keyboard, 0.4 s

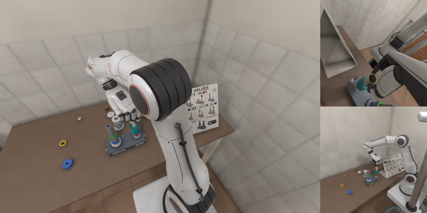R -144 532 434, 1 100 2, 75 1 -66, 21, tips 21 37 177, 22 95 178, 9 63 89, -14 59 80, -31 59 73. Base. Camera 738, 0 71 70, 100 0 0

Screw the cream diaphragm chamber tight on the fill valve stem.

> d1 w1 e2 z2 thumb -1 -11 1 index -1 12 2 middle 0 -1 2 ring 0 0 1
